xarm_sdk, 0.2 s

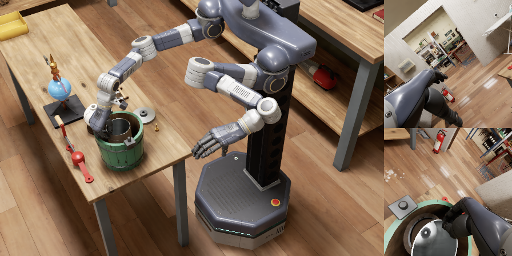R 656 -78 170, -25 -6 -97, 93 27 -26, 0, tips 16 40 123, 21 52 125, 4 51 125, -12 43 119, -27 49 109. L 470 398 401, 46 -8 -88, -87 15 -47, 96, tips 15 12 123, 21 -106 124, 4 -106 125, -13 -107 122, -28 -104 102. Base. Camera 1058 1324 1606, -35 -62 -71, -86 51 -2
right.set_servo_cartesian([655.7, -78.2, 169.6, -165.0, -0.6, 105.8])
right.set_gripper_position(0)
right.move_thumb(16.0, 39.6, 123.5)
right.move_index(21.1, 51.6, 124.9)
right.move_middle(3.9, 51.1, 124.8)
right.move_ring(-12.1, 43.1, 119.5)
right.move_little(-27.4, 49.1, 109.0)
left.set_servo_cartesian([469.9, 398.4, 401.0, -152.1, -0.2, -100.0])
left.set_gripper_position(850)
left.move_thumb(15.1, 12.1, 123.1)
left.move_index(21.1, -105.7, 124.2)
left.move_middle(4.0, -106.2, 125.3)
left.move_ring(-12.5, -106.9, 121.6)
left.move_little(-28.1, -104.4, 102.2)
base.move(0.0, 0.0, 0.0)

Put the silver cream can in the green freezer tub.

right.set_servo_cartesian([655.8, -78.4, 169.2, -164.5, -0.6, 105.8])
right.move_thumb(15.0, 39.6, 121.5)
right.move_index(21.1, 50.6, 124.9)
right.move_middle(3.9, 50.1, 124.8)
right.move_ring(-11.2, 42.0, 118.8)
right.move_little(-27.1, 49.7, 108.9)
left.set_servo_cartesian([470.2, 398.4, 400.9, -152.1, -0.2, -100.0])
